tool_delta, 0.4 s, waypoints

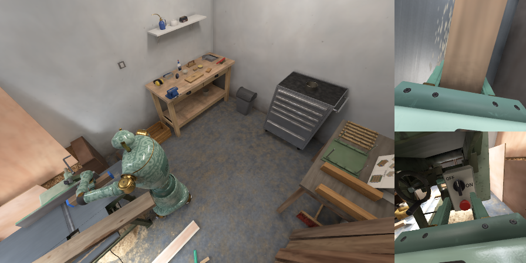R -886 1601 858, -73 0 -68, -68 0 73, 42. L -1111 1414 575, -22 95 -21, -68 0 73, 55. Base. Camera 2236, -6 75 66, 100 8 0

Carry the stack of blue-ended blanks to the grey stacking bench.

R564555467490497501500 L500500499500500500490 B500500500
